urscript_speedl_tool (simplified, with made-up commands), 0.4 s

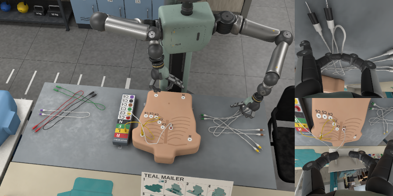R 61 1225 948, 18 93 -33, 98 -14 13, 23, tips 0 -21 129, 23 103 129, 0 19 131, -23 102 129. L 568 1546 998, -29 95 -12, 54 6 -84, 0, tips 0 2 128, 23 -89 140, 0 -13 129, -23 -88 141. Base. Camera 1571, -2 81 59, 100 2 0

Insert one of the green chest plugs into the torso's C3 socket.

right: speedl(in_tool([0.000, 0.000, 0.000, 0.00, 0.00, 0.00]), a=5)
right: rq_move(208)
right: set_thumb([0.000, 0.000, 0.000])
right: set_index([0.000, 0.000, 0.000])
right: set_middle([0.000, 0.000, 0.000])
right: set_ring([0.000, 0.000, 0.000])
left: speedl(in_tool([-0.086, -0.023, -0.127, -0.01, 0.01, -0.02]), a=5)
left: rq_move(255)
left: set_thumb([0.000, 0.012, 0.012])
left: set_index([0.000, 0.002, 0.004])
left: set_middle([0.000, -0.024, 0.014])
left: set_ring([0.000, 0.001, 0.003])
set_base([0.000, 0.000, 0.000])
